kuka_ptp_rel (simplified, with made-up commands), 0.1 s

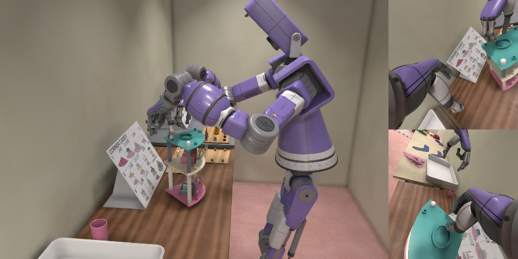R joints 67 13 -47 101 57 -88 7, 442 67 1139, 0 2 -100, 52 85 2, 31, tips 15 24 125, 23 70 125, 7 70 126, -10 40 66. L joints 60 61 -28 97 82 -82 -10, 475 316 1173, 0 0 -100, -83 56 0, 76, tips 15 -1 124, 24 -92 125, 7 -92 125, -10 -41 66. Torso joints 540. Base. Camera 202 1408 1566, 14 -94 -32, -99 -14 -1

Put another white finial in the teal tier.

R: PTP_REL {A1 -1.95, A2 3.30, A3 1.38, A4 1.84, A5 -1.20, A6 0.26, A7 2.09}
R: GRIP(31.4)
L: PTP_REL {A1 0.05, A2 -0.06, A3 -0.04, A4 0.01, A5 -0.06, A6 -0.03, A7 0.06}
L: GRIP(76.6)
